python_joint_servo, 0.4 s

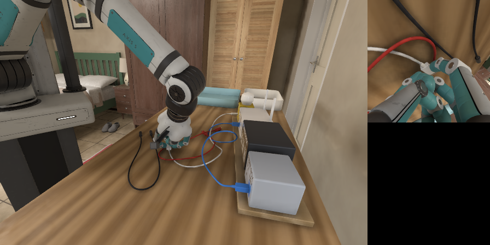R joints -39 41 93 25 69 -127, 384 396 864, -50 10 -86, -76 42 49, 24, tips 0 32 89, 16 -5 147, -3 -11 124, 8 -14 107, -16 -5 146. Torso joints 620. Base. Camera 833 140 1162, -75 52 -40, 57 82 1
arm.servo_j([-0.689, 0.707, 1.618, 0.434, 1.206, -2.225])
arm.gripper.move(0.024)
arm.move_thumb(0.000, 0.032, 0.089)
arm.move_index(0.016, -0.005, 0.147)
arm.move_middle(-0.003, -0.011, 0.124)
arm.move_ring(0.008, -0.014, 0.107)
arm.move_little(-0.016, -0.005, 0.146)
torso.move(0.620)
base.move(0.000, 0.000, 0.000)

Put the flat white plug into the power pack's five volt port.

arm.servo_j([-0.690, 0.714, 1.617, 0.434, 1.201, -2.227])
arm.gripper.move(0.031)
arm.move_thumb(0.000, 0.028, 0.100)
arm.move_index(0.015, -0.005, 0.146)
arm.move_middle(-0.013, -0.018, 0.108)
arm.move_ring(0.013, -0.017, 0.093)
arm.move_little(-0.016, -0.004, 0.147)
